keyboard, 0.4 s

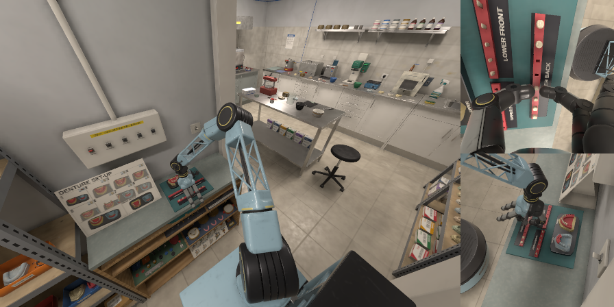R -279 892 640, 7 99 -9, 62 -12 -78, 7, tips 0 -16 158, 30 124 157, 0 14 160, -30 125 157. Camera 915, 0 64 77, 100 0 0

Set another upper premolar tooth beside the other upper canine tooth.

> f2 q1 x7 thumb 0 4 -1 middle 0 -6 -2
